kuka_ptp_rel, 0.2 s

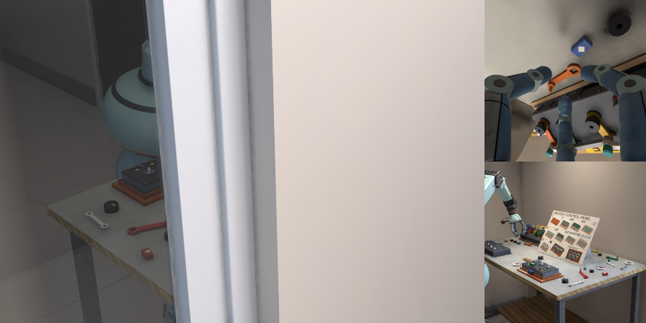R joints -41 47 70 -25 62 34, 485 347 79, 14 -25 -96, 94 35 5, 40, tips 0 -26 147, 25 14 147, -25 14 147. Torso joints 251. Base. Camera 1716 -1249 905, -68 58 -44, 66 75 -4

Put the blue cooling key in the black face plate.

PTP_REL {A1 1.33, A2 -0.47, A3 -0.14, A4 5.04, A5 -1.81, A6 -9.39}
GRIP(30.2)
SET_thumb({thumb_x 0.0, thumb_y 5.1, thumb_z -1.5})
SET_index({index_x -5.2, index_y -3.3, index_z -1.9})
SET_middle({middle_x 4.7, middle_y -2.7, middle_z -2.0})
